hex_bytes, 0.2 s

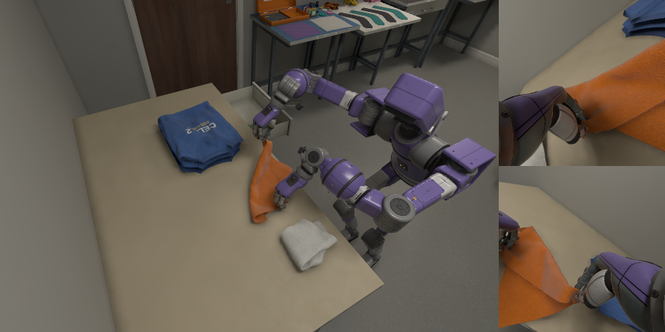R 74 769 885, 0 100 0, -88 0 -48, 0, tips 15 41 123, 22 55 126, 4 56 125, -12 49 122. L 145 881 655, -1 100 -1, 88 1 48, 1, tips 16 -43 121, 20 -60 124, 4 -59 124, -13 -59 122. Base. Camera 1697, 1 73 69, 100 -2 0

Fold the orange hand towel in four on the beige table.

800800800800800800FFF800800800800800800800800800800800800800804807800800800FFF8008008008038147F97FF8107FA80081C800800800800
